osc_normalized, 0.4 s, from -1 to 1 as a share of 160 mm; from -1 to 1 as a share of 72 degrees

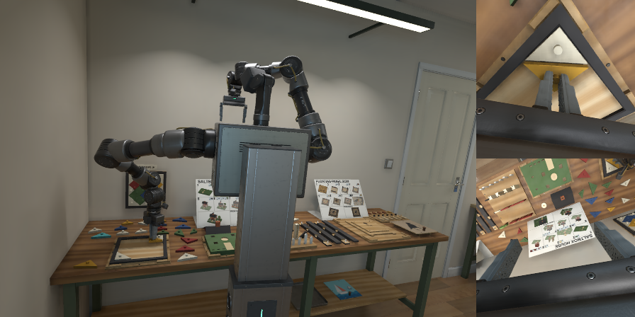R 381 65 1452, 0 0 -100, 0 100 0, 110. L 300 436 847, 0 0 -100, -73 -68 0, 10. Base. Camera -903 260 1434, 97 -18 -14, -17 -98 8

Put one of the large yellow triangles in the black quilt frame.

[0.000, 0.000, 0.000, 0.000, 0.000, 0.000, -1.00, 0.011, -0.008, -0.043, 0.000, 0.000, 0.000, 0.99, 0.000, 0.000, 0.000]
